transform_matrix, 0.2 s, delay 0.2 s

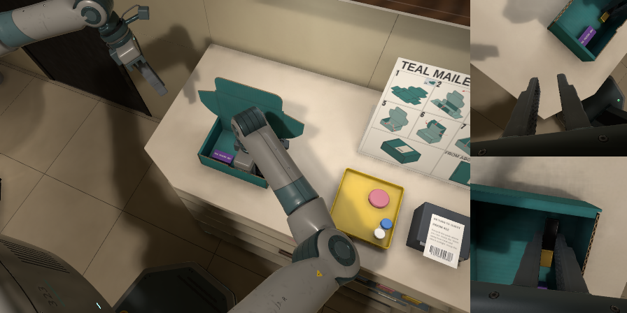R 593 -23 18, 0 0 -100, -97 -23 0, 17. L 579 280 217, 7 -34 -94, -46 -85 27, 26. Base. Camera 282 -291 934, 31 33 -89, 61 -79 -9
right matrix: 0.232 -0.973 0.001 0.593 -0.973 -0.232 0.003 -0.023 -0.003 -0.002 -1.000 0.018; gripper: 0.017
left matrix: 0.887 -0.455 0.075 0.579 -0.407 -0.849 -0.337 0.280 0.217 0.268 -0.939 0.217; gripper: 0.026
base: 0.000 0.000 0.000

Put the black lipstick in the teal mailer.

right matrix: 0.224 -0.975 0.000 0.593 -0.975 -0.224 0.002 -0.023 -0.002 -0.001 -1.000 0.018; gripper: 0.032
left matrix: 0.887 -0.455 0.075 0.579 -0.407 -0.849 -0.336 0.280 0.217 0.268 -0.939 0.218
